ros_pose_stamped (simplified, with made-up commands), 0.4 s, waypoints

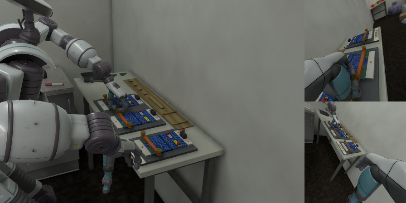R 297 -532 195, 0 0 -100, 83 56 0, 119, tips 21 -14 152, 30 130 154, 6 130 155. L 548 214 30, 0 -5 -100, -59 80 -4, 8, tips 25 -38 133, 26 -76 136, 9 -56 78. Base. Camera 41 -1286 824, 39 82 -42, 91 -42 2
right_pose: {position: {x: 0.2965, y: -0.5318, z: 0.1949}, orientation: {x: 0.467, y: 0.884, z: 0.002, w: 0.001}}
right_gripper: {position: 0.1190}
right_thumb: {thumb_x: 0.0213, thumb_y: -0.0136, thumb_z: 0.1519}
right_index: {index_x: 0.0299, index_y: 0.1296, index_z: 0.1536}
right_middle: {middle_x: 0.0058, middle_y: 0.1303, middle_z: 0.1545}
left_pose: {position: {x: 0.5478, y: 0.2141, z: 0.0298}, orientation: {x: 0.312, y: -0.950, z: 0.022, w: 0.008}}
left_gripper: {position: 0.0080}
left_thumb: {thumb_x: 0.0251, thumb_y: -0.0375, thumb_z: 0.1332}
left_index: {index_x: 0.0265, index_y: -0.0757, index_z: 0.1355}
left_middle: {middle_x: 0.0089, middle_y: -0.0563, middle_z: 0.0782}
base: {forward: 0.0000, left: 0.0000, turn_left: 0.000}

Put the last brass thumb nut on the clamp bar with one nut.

right_pose: {position: {x: 0.2967, y: -0.5314, z: 0.1952}, orientation: {x: 0.471, y: 0.882, z: 0.003, w: 0.000}}
right_thumb: {thumb_x: 0.0212, thumb_y: -0.0135, thumb_z: 0.1519}
right_index: {index_x: 0.0300, index_y: 0.1295, index_z: 0.1536}
right_middle: {middle_x: 0.0057, middle_y: 0.1302, middle_z: 0.1545}
left_pose: {position: {x: 0.5477, y: 0.2142, z: 0.0342}, orientation: {x: 0.310, y: -0.950, z: 0.022, w: 0.011}}
left_gripper: {position: 0.0003}
left_thumb: {thumb_x: 0.0254, thumb_y: -0.0456, thumb_z: 0.1304}
left_index: {index_x: 0.0280, index_y: -0.0676, index_z: 0.1319}
left_middle: {middle_x: 0.0089, middle_y: -0.0563, middle_z: 0.0781}
base: {forward: 0.0004, left: 0.0001, turn_left: -0.001}
